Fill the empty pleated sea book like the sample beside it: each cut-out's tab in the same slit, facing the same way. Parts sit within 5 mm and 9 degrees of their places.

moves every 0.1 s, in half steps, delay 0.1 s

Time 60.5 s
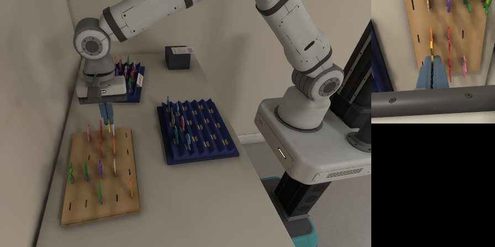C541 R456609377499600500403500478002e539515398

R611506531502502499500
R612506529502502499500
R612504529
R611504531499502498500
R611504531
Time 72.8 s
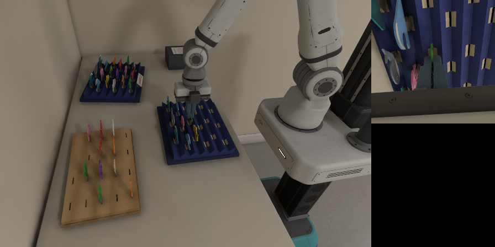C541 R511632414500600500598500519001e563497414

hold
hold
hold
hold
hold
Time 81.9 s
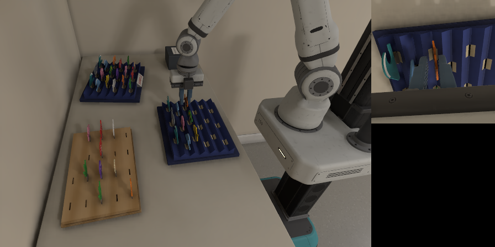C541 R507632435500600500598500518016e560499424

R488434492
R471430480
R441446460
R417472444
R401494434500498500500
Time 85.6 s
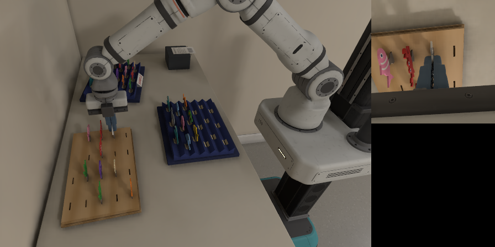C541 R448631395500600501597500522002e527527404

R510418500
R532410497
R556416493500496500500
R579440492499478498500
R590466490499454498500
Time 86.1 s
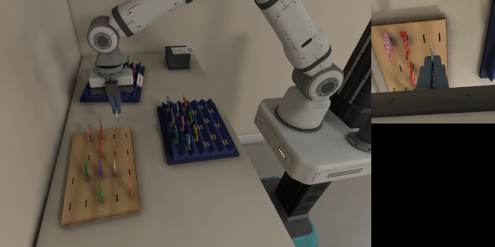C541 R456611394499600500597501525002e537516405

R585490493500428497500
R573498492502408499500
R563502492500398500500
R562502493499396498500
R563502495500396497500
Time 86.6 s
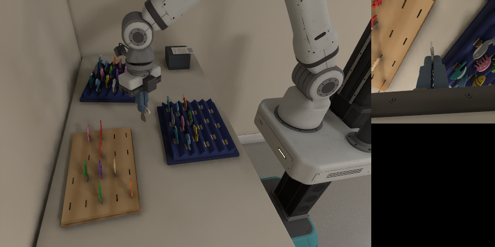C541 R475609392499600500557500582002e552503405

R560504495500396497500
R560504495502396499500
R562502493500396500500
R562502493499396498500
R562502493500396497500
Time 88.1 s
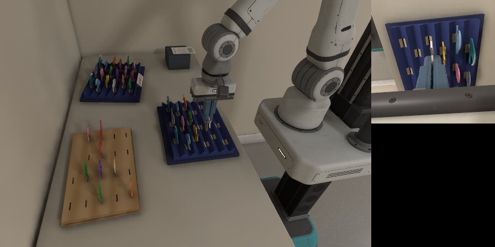C541 R523612388499600500402499481002e586490408

R500500500
hold
R501502502
R503518500
R504538502
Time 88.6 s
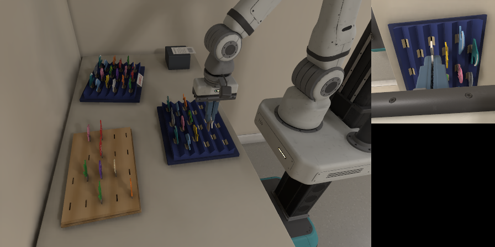C541 R524612388499600500402499481002e587490409

R504560502499500498500
R501572502
R501564502
R500546500
R500528500
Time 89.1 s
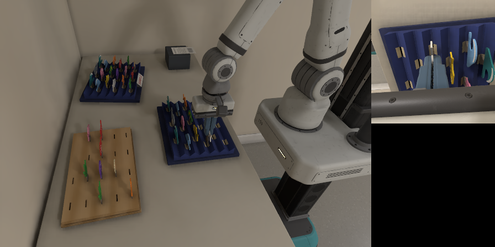C541 R524627388500600500402500481002e576493405

R500520500
R500516500
R500516500
hold
hold
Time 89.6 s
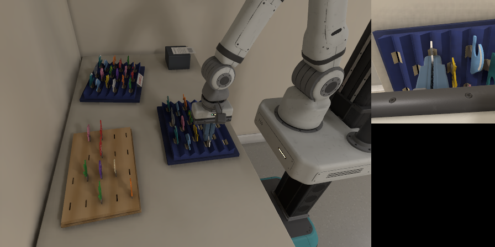C541 R524632388500600500402500481002e570495403

R500502500500500500514
hold
hold
hold
R503496500
R500482500
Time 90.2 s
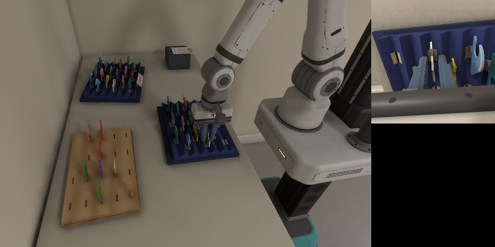C541 R524632388500600500402500481016e570495403

R499462498
R492440496
R481432492
R449442479
R424462467502500499500
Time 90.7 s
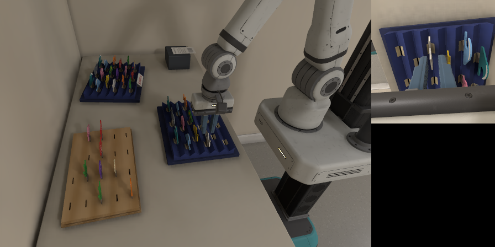C541 R523622387500600500402500481016e578492406

R404486459
R400500458500498500500
R400506458
R400508458
R400510458500498500500
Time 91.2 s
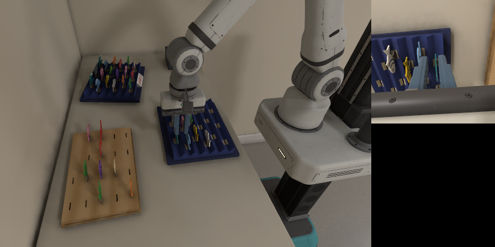C541 R500617378501600500402501480016e565498400

R400510458
R400508458
R400508458500498503500
R400508458
R402508456
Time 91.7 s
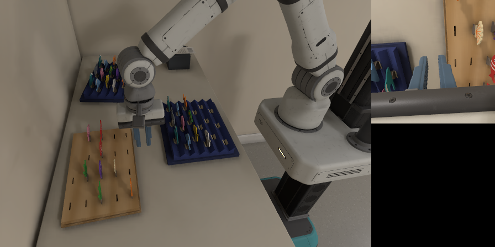C541 R474619367501600500402501479016e546510393

R403508458500498500500
R409508461
R426508467
R450504477
R475500489
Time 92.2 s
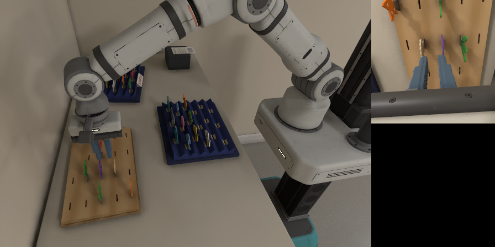C541 R451622356501600501403501478016e530528386

hold
hold
R500498500
hold
R500502500
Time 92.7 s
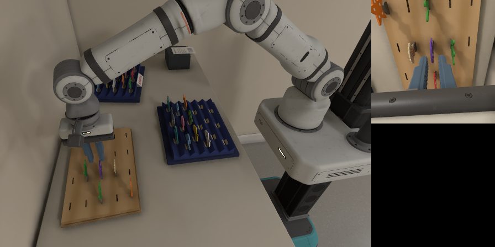C541 R448622355501600500403501478016e528531385

R502512499
R503524500
R502538499498500501500
R500544500
R501540502
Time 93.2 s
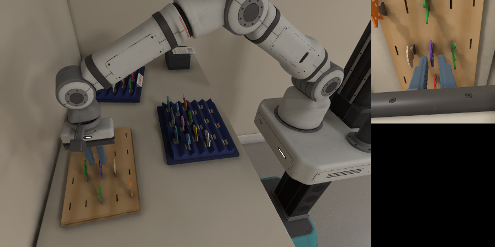C541 R448626355500600500403500478016e528533385

R500528500
R500514500
hold
hold
R500498500500500500485
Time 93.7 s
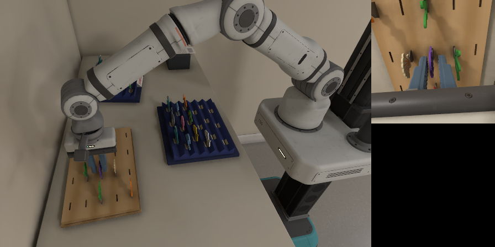C541 R448632355500600500403500478016e526535384

hold
hold
hold
hold
hold
R500486500
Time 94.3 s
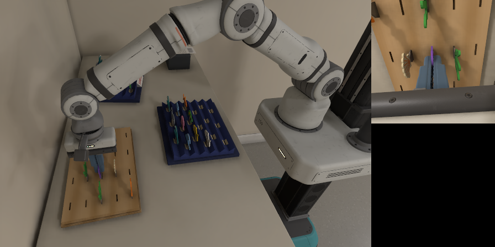C541 R448632355500600500403500478002e526535384

R500468500
R503442500
R507422505
R524412517
R542416533
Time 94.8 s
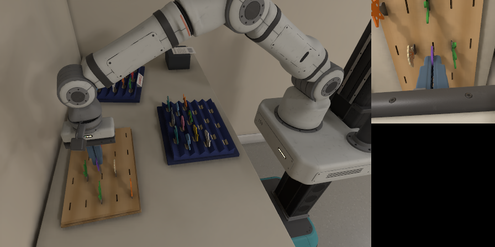C541 R448622355500600500403500478002e529530385

R563438549
R578464557
R586486564
R589496567
R589502567502502499500
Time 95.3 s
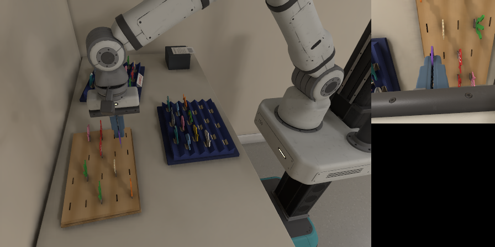C541 R464609367500600499403499478002e544512394

R589504567
R590504566
R590504566500502500500
R589504567
R589504567502502499500
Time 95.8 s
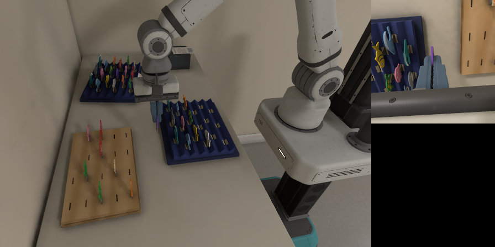C541 R487610384499600500402499479002e561499403

R589504567502502499500
R589504564
R587504565
R582504562500502497500
R566502549
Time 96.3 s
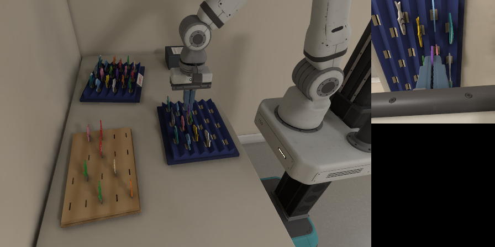C541 R510612401499600500402499481002e578491411

R546502534
R524500517
R508500506
hold
hold
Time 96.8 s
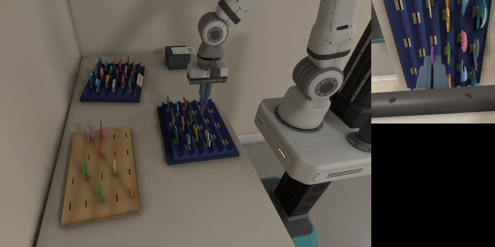C541 R520612409500600500402500481002e586489413

R500518500
R499538498
R499562498
R499570498
R500562500500500503500
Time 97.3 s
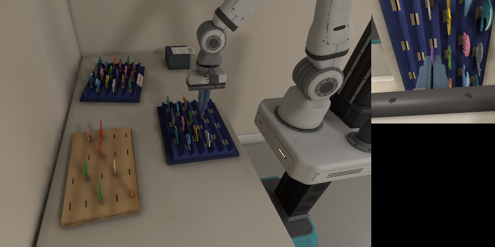C541 R520619409501600500402501482002e580491413

R500544500
R500528500
R500520500
R500518500
R500516500
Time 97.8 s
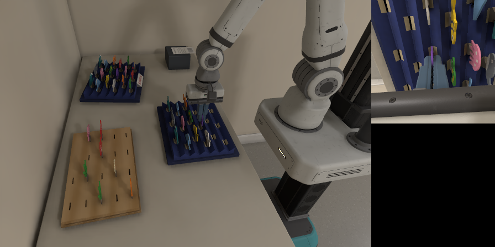C541 R520630409499600500402500482002e570494412

hold
hold
R500504500500500500514
hold
hold
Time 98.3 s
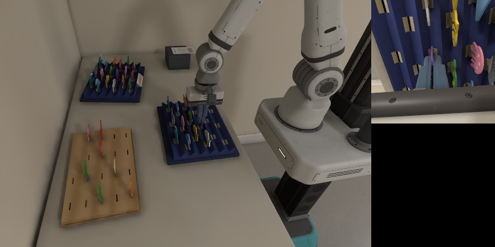C541 R520632409500600500402500482002e569495412

hold
hold
R500498500
R499496498
R500480500
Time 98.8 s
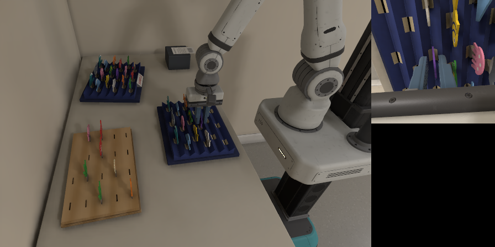C541 R520632409500600500402500482016e568495412

R499462498
R492440496
R480432491
R449442479
R422462465
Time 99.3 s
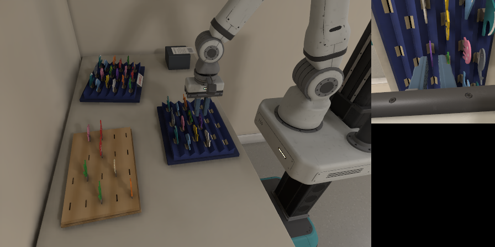C541 R518622408499600500402499481016e577492412

R405484457
R401498455500498500500
R401506455
R401508455500498500500
R401510455500498500500
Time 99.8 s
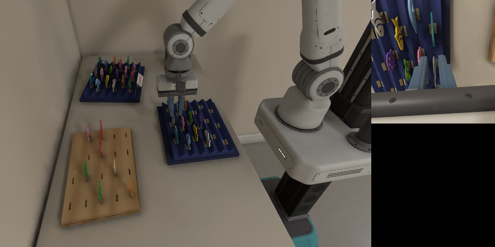C541 R496617397500600500402500481016e564497408

R401508455
R401508455498498501500
R401508455
R402510456500498503500
R402508456501498502500
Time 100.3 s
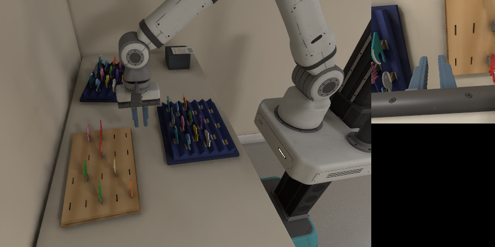C541 R473619387501600500402501479016e545509402

R402508456
R408508457498498501500
R428506466
R451502478
R474500490
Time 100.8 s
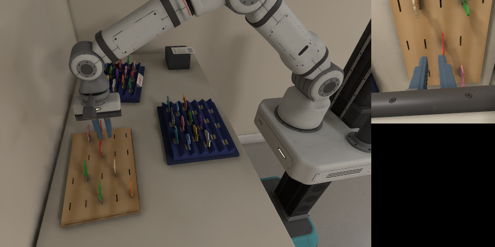C541 R447621375500600500403500477016e529526395

hold
R500500500
hold
R500502500
R500512500
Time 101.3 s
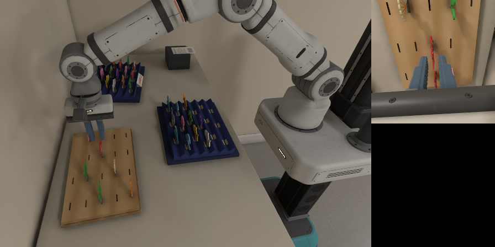C541 R443621374500600500403500477016e527529394

R500526500
R500540500
R500546500
R500538500
R500526500
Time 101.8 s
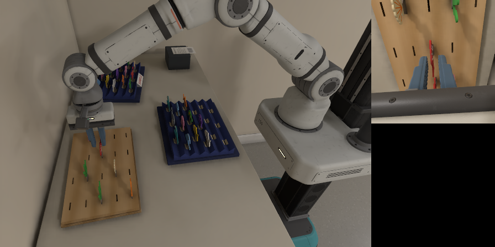C541 R443629374500600500403500477016e525532394

R502514499
hold
hold
R500498500500500500484
hold
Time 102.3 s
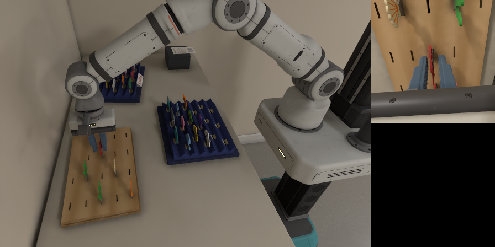C541 R443632373500600500403500477016e524534394

hold
hold
hold
hold
R500486500
R501468502
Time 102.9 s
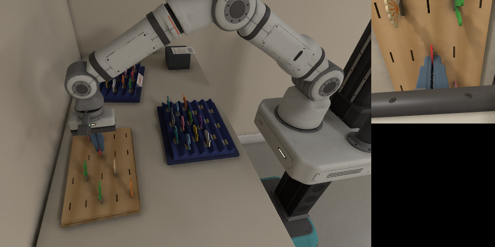C541 R443632373500600500403500477002e524534394

R503440503
R508420506
R522410518
R542416533
R563440549
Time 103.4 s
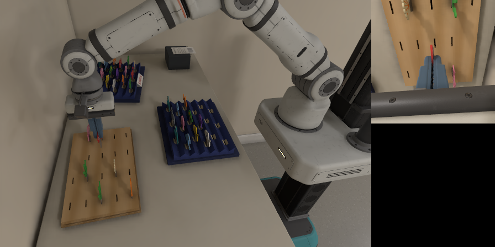C541 R445617375500600500403500477001e529526396

R580464559
R587488565502502499500
R590498568
R590504568
R590504568
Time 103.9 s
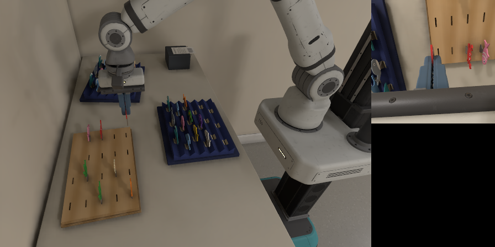C541 R465609390499600500402499478001e546508404

R590504568500502500500
R589504567
R589504567500502497500
R590504568500502497500
R590504568
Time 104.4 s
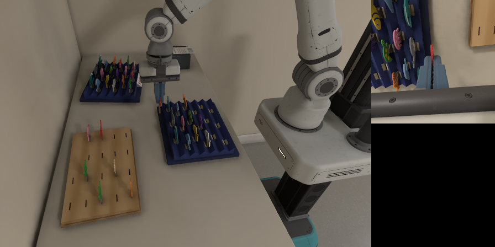C541 R488610407499600500402499479001e562498412

R590502568500502500500
R587502565
R583504564502502499500
R566504552
R548502536
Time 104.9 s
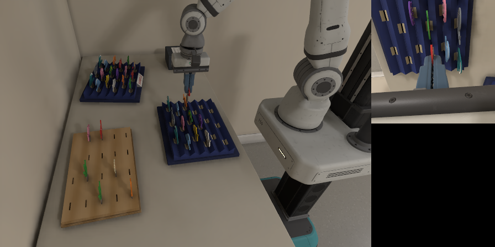C541 R510612424499600500402499481001e579491417

R522500518
R508500506
hold
hold
R499518498
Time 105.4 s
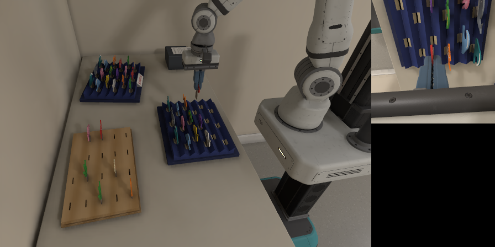C541 R516612429500600500402500481001e583490418

R499538498
R499562498
R499570498
R499562498
R497544500
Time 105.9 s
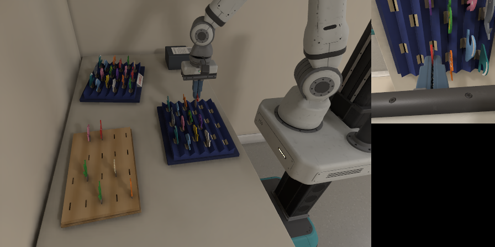C541 R516623429500600500402500481001e574493420

R500528500
R503520500
R500520500
R500518500
R500510500
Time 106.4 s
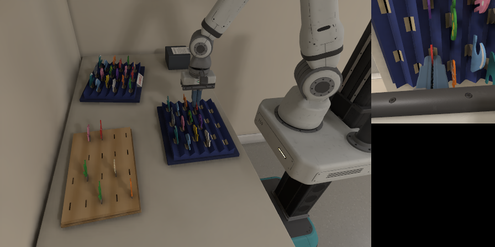C541 R516631429500600500402500481001e567496421

hold
hold
R500500500
hold
hold
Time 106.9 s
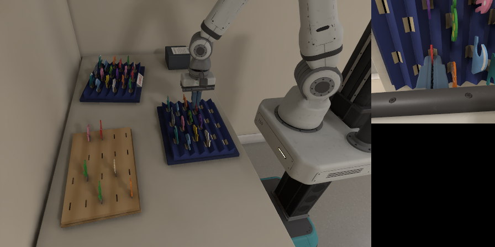C541 R516632429500600500402500481001e566496421

hold
R500500500500500500515
hold
hold
hold
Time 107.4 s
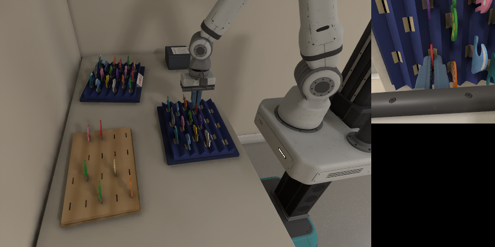C541 R516632429500600500402500481009e566496421

hold
hold
R500492500
R500476500
R497456497
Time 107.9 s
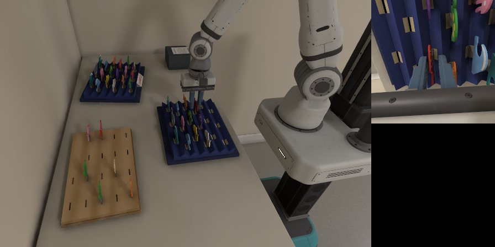C541 R516631429500600500402500481016e566496421

R494436487
R483432467
R466448437
R454472413
R449492400
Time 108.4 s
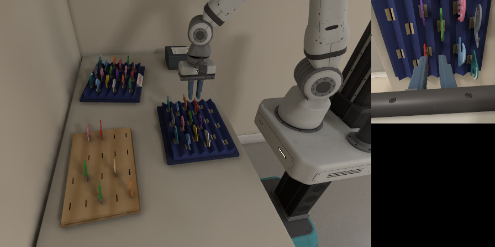C541 R513618422500600500402500481016e576492417

R450500399
R449506397498498501500
R447508398
R447510398
R447508398498498501500
